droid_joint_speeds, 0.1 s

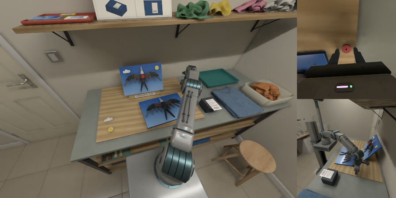R joints 36 71 2 38 -2 72 -38, 643 -410 869, -1 1 -100, 6 -100 -1, 45. Torso joints 532. Base. Head -14 47. Camera 1 130 1543, 66 -17 -73, -25 -97 0

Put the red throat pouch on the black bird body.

[0.00, 0.02, 0.00, -0.04, 0.00, 0.02, 0.00, 0.59, -0.001, 0.000, 0.000, 0.00, 0.00, 0.00]
